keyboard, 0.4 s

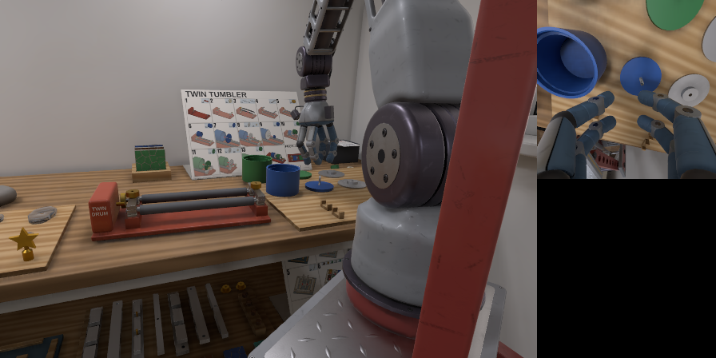R 140 188 844, 10 99 -13, 75 1 66, 29, tips 18 -23 147, 18 23 147, -18 22 146, -18 -22 146. Base. Camera 290, 1 28 96, 100 -3 0

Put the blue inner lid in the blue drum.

> d19 f21 w11
